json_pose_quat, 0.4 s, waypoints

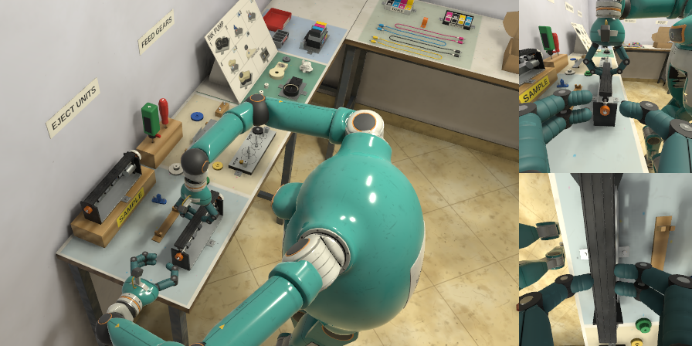R 407 69 949, 0 1 -100, 100 0 0, 22, tips 0 -22 129, 12 17 130, -12 17 130. L 404 265 995, 2 -99 -15, -100 -2 -1, 30, tips 0 24 129, 12 -23 131, -12 -23 131. Base. Camera -80 910 2149, 24 -65 -72, -92 -39 5
{"right": {"position": [0.407, 0.069, 0.949], "rotation": [0.002, -0.707, -0.708, -0.002], "gripper": 0.022, "thumb": [0.000, -0.022, 0.129], "index": [0.012, 0.017, 0.130], "middle": [-0.012, 0.017, 0.130]}, "left": {"position": [0.404, 0.265, 0.995], "rotation": [0.454, 0.539, -0.533, 0.468], "gripper": 0.030, "thumb": [0.000, 0.024, 0.129], "index": [0.012, -0.023, 0.131], "middle": [-0.012, -0.023, 0.131]}, "base": [0.000, 0.000, 0.000]}

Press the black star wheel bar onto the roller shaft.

{"right": {"position": [0.407, 0.067, 0.940], "rotation": [-0.007, -0.703, -0.711, 0.001], "gripper": 0.007, "thumb": [0.000, -0.006, 0.119], "index": [0.012, 0.003, 0.123], "middle": [-0.012, 0.002, 0.123]}, "left": {"thumb": [0.000, 0.025, 0.130], "index": [0.012, -0.022, 0.131]}}
